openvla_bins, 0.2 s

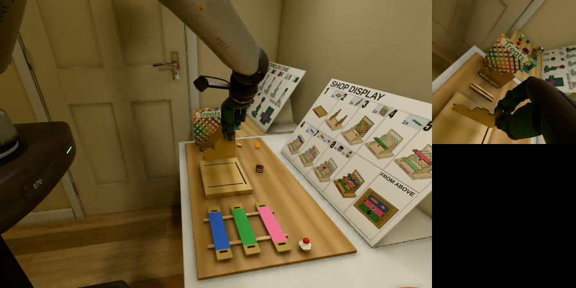R 39 -27 638, 1 89 45, -17 -44 88, 1, tips 15 38 124, 24 53 126, 6 55 125, -10 40 63, -22 39 57. Base. Camera 392, 0 -90 -45

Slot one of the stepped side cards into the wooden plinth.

134 148 100 128 128 128 0 128 128 128 128 128 128 128 128 128 128 128 128 128 128 128 128 128 128
